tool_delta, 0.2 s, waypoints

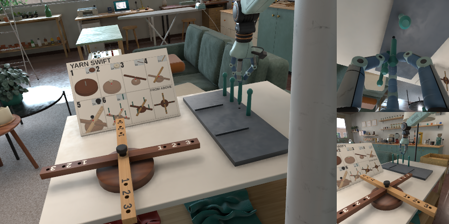R 256 373 955, 0 100 8, -100 0 -7, 16, tips 0 -16 146, 14 8 146, -14 8 146. Base. Camera 531, -4 47 88, 100 9 0

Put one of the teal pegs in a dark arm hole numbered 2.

R521522484500500497485t500512494i484492491m516492491 B500500500
